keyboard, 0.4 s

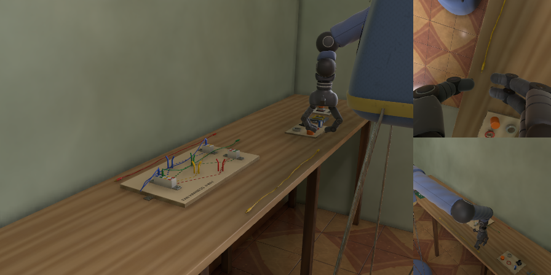R 468 521 1695, 0 100 -1, -94 0 34, 28, tips 0 -26 158, 15 24 160, -15 25 160. Base. Camera 604, 0 31 95, 100 0 0

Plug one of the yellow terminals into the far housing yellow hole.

> a12 f57 s18 e2 x1
